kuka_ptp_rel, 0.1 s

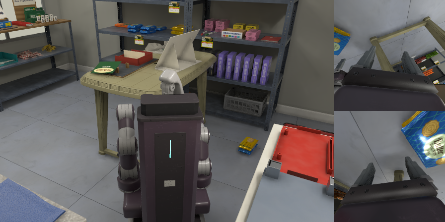R joints 2 27 48 94 -36 -9 -21, 455 -179 150, 33 8 -94, -79 57 -22, 85. L joints 4 -6 32 132 -20 -14 -38, 409 192 336, 58 -5 -81, 68 58 45, 74. Torso joints 47. Base. Camera -1078 88 1370, 89 -8 -45, -8 -100 1

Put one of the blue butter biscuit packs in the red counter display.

R: PTP_REL {A1 4.33, A2 0.55, A3 0.64, A4 -0.24, A5 -9.97, A6 -5.27, A7 -0.52}
R: GRIP(45.3)
L: PTP_REL {A1 0.89, A2 2.93, A3 -0.25, A4 -0.44, A5 -6.53, A6 -3.16, A7 -1.68}
L: GRIP(67.9)
